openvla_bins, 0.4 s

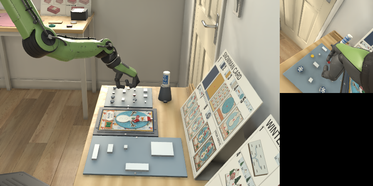R -55 -16 1404, -4 89 45, 98 -5 18, 8, tips 17 30 106, 18 64 108, 6 44 74, -10 40 66. Base. Camera 645, 2 -89 -45

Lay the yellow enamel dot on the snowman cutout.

124 117 157 130 94 96 22 128 128 128 128 128 128 128 128 128 128 128 128 128 128 128
